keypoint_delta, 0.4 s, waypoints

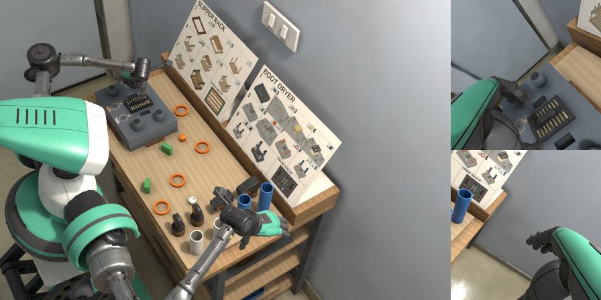R 159 1273 737, 0 100 0, 84 0 54, 96, tips 15 -12 123, 21 106 124, 4 106 125, -13 107 122, -28 104 102. L -252 1426 1442, -1 100 0, 45 1 -89, 58, tips 15 -10 124, 23 -83 125, 6 -83 125, -10 -40 64, -22 -39 57. Base. Camera 2378, 4 77 63, 100 -5 0

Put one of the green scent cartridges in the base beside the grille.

R500500500 L554521365485500490513500510t500500500i500500500m500500500r500500502l501500502 B500500500
